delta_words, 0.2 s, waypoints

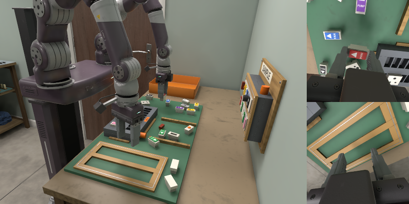R -72 362 538, -1 100 0, 76 0 -65, 55. L 60 377 975, 0 100 0, -40 0 -92, 44. Base. Camera 481, 1 40 92, 100 -3 0

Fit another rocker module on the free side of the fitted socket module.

R right 24 down 8 away 36 cw 14 L left 22 up 13 near 8 cw 14 tipleft 1 close 10 B500500500
